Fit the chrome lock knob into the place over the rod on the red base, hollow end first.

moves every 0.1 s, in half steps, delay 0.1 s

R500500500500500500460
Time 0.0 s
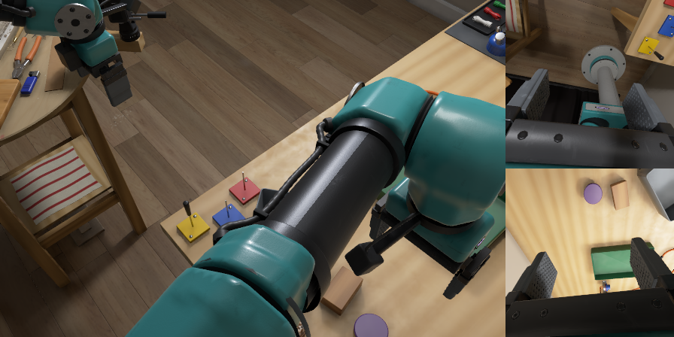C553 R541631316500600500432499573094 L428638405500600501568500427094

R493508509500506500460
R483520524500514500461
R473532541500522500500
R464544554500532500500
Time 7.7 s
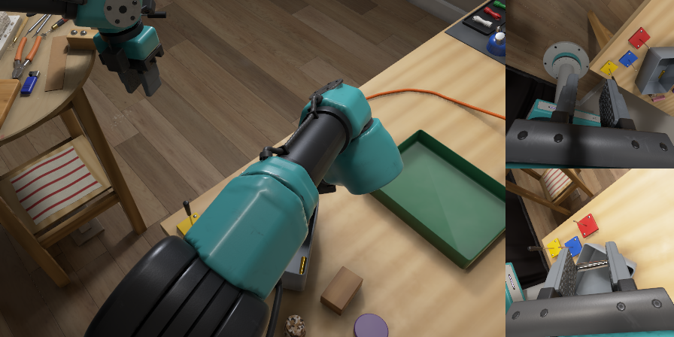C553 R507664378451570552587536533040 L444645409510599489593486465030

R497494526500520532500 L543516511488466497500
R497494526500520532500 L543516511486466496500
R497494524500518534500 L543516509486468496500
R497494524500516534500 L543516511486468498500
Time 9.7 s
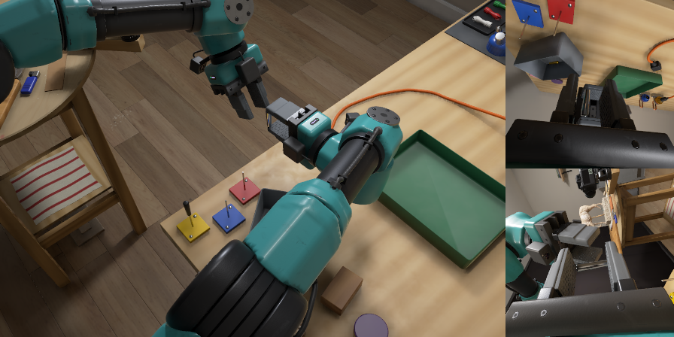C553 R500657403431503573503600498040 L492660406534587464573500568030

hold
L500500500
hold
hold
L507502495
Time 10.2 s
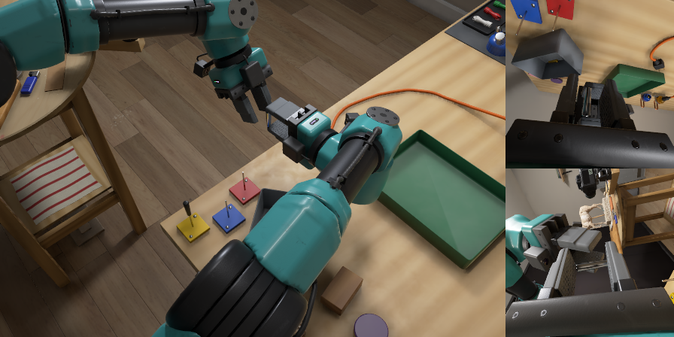C553 R500657403432504573503600497040 L493660405534587464573500568030

L513504489
L514502487
L511500491
L507500495
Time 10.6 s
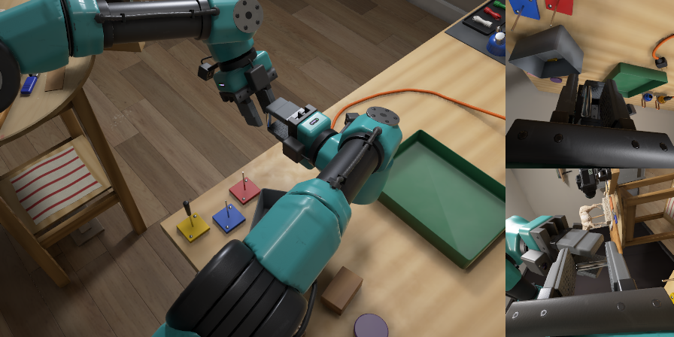C553 R500657403432504573503600497040 L496661403534587464573500568030

hold
hold
hold
L500500500500500500470
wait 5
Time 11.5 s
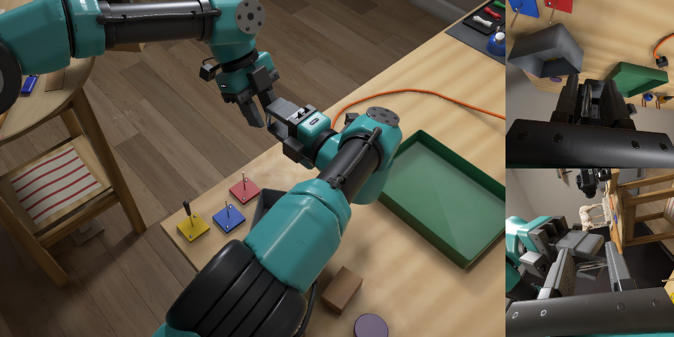C553 R500657403432504573503600497040 L496661402534587464573500568030

hold
hold
hold
hold
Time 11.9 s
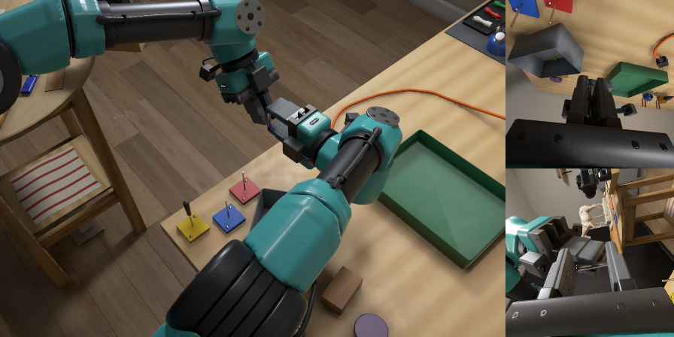C553 R500657403432504573503600497040 L496661402534587464573500568009

hold
hold
R500500500500500500514
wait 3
R507500493
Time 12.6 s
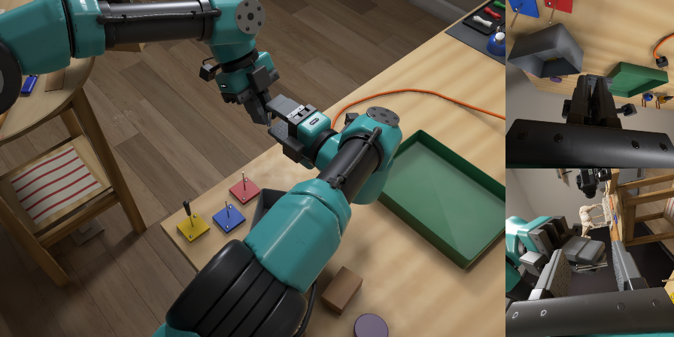C553 R500657403432504573503600497054 L496661403534587464573500568009

R518498480
R524500463
R522504444502500502500
R505508434504500502500 L493506495
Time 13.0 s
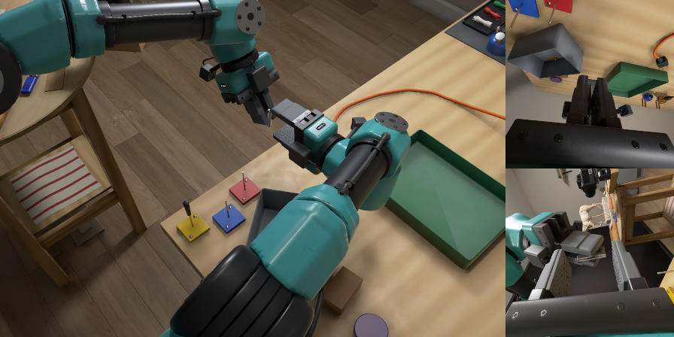C553 R504657397432503573502600498054 L496661402534587464573500568009

R483514434504500502500 L477514487
R472514444502498502500 L460524479
R476512459 L443534471
R485508476 L441546471
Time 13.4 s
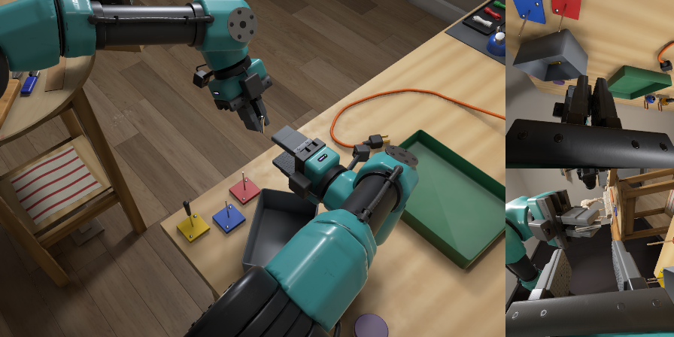C553 R502660385432501573500600500054 L492664400534587464573500568009

R491502491 L452554476
R498500498 L469556486
R500500500502500500500 L487546494
L496530500
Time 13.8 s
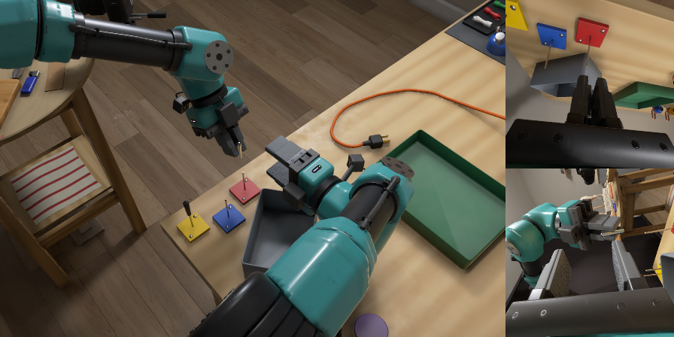C553 R499661382431501573500600500054 L481675395534587464573500568009

L500514500
hold
hold
L500500500
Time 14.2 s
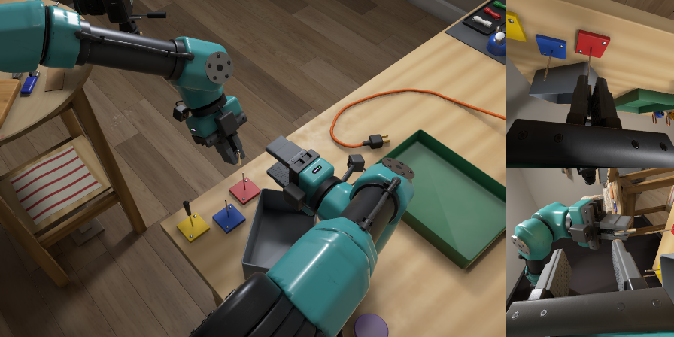C553 R500661382432500573500600500054 L481679395534587464573500568009

L502502496
L505506493
L507508489
L509508489
L507506491
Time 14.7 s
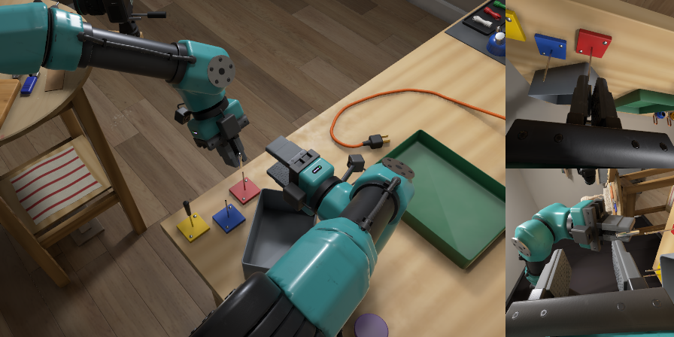C553 R500661382432500573500600500054 L482680393534587464573500568009

hold
hold
hold
L500502500
hold
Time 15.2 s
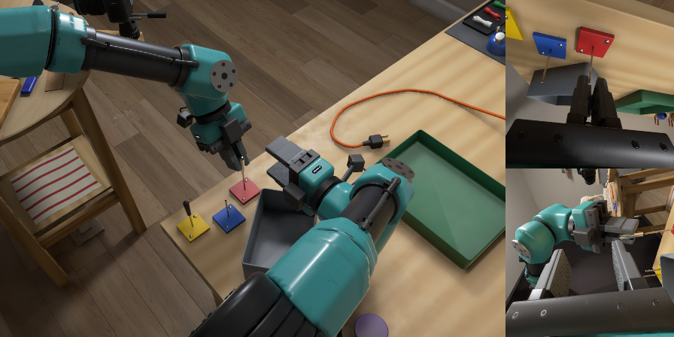C553 R500661382432500573500600500054 L483681392534587464573500568009

L500506500
L500506500
L500508500
L500506500
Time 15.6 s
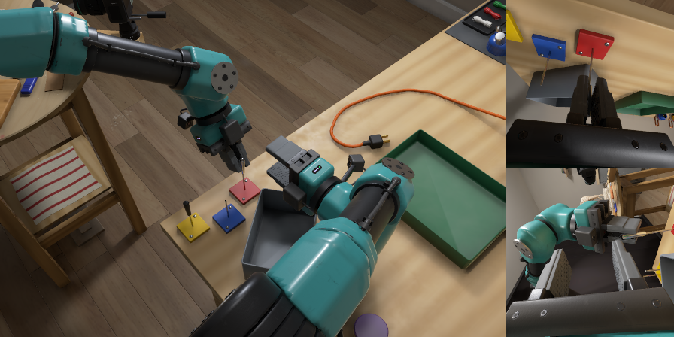C553 R500661382432500573500600500054 L483682392534587464573500568009

hold
hold
L500506500
L500510500
L500512500
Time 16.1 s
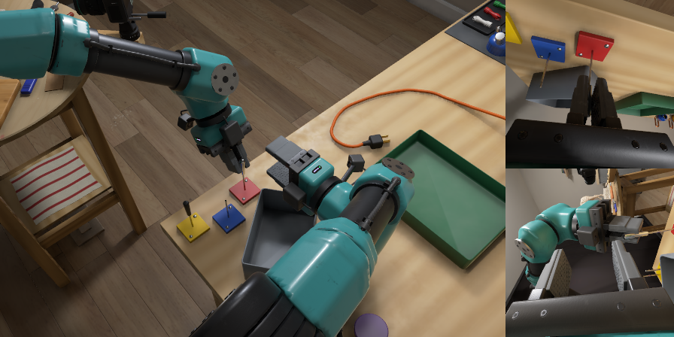C553 R500661382432500573500600500054 L483684392534587464573500568009

L500510500
L500510500
L500510500
hold
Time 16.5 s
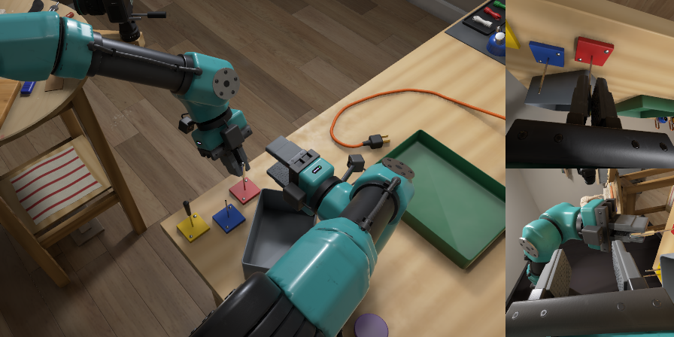C553 R500661382432500573500600500054 L483686392534587464573500568009

hold
L500504500500500500521
L500502500
L500500500
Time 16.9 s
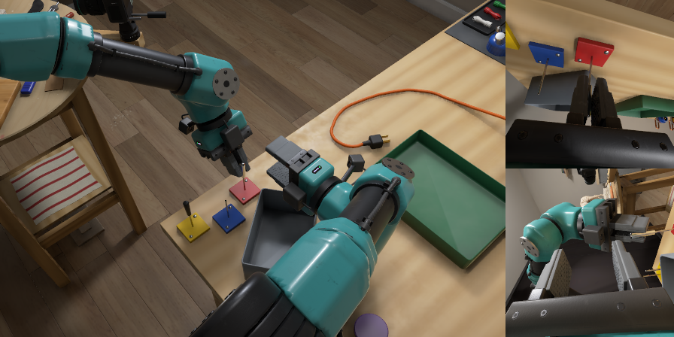C553 R500661382432500573500600500054 L483686392534586463573500568015

L498496502
L493490509
L484480516
L479462524
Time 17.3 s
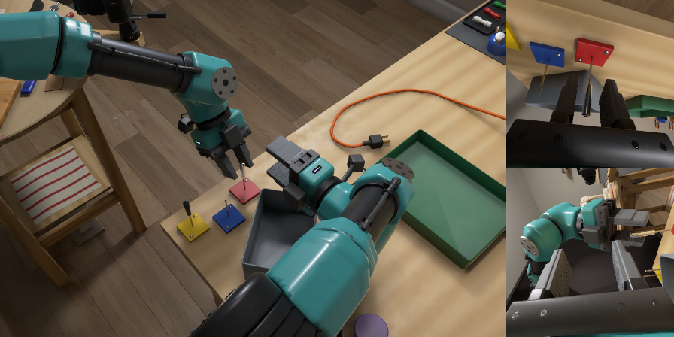C553 R500661382432500573500600500054 L482685393534587463573500568030

L475446527
L475434527
L477434526
L479442524
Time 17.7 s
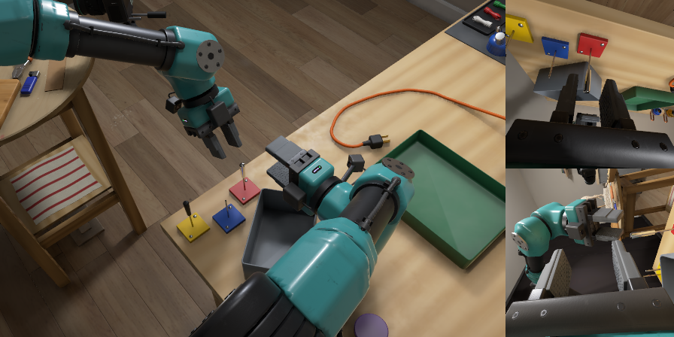C553 R500661382432500573500600500054 L477674398534587464573500568030

L484456518
L493478509
hold
L500500500
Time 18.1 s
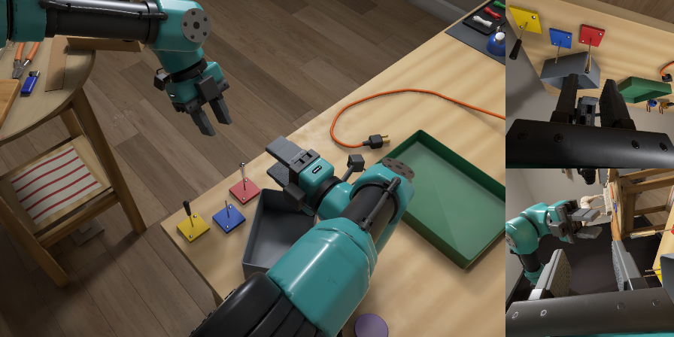C553 R500661382432500573500600500054 L474665402534587464573500568030

hold
hold
hold
hold
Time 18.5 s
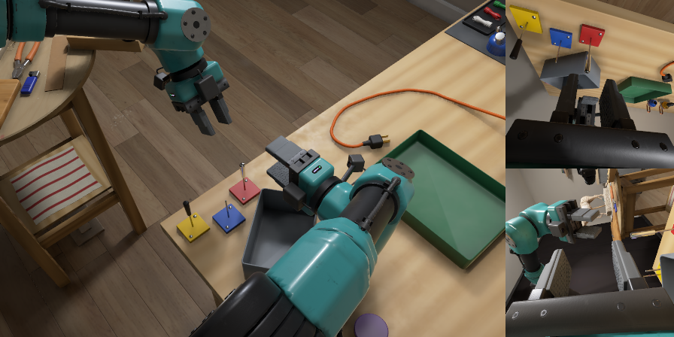C553 R500661382432500573500600500054 L474665402534587463573500568030

hold
hold
hold
hold
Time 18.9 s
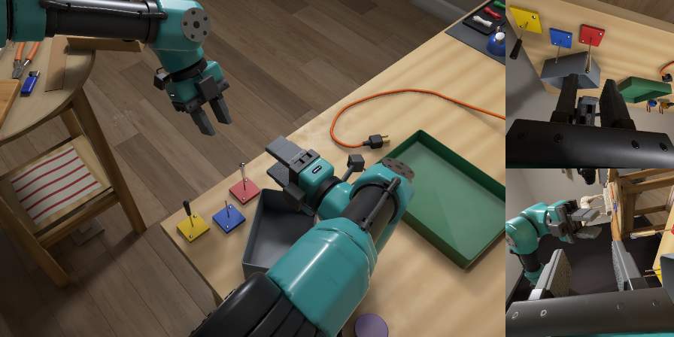C553 R500661382432500573500600500054 L474665402534587463573500568030

done
